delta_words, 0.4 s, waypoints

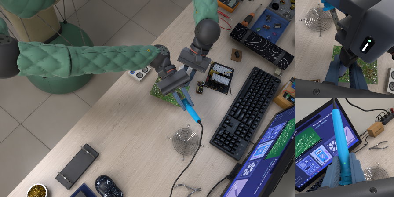R 199 839 339, 50 15 -85, -84 31 -44, 19. L 206 889 460, -26 82 -52, -87 4 49, 18. Base. Camera 1036, 6 92 39, 100 -7 0

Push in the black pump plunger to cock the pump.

R left 24 up 13 near 13 tipnear 1 close 19 L left 1 up 6 tipnear 1 close 17 B500500500
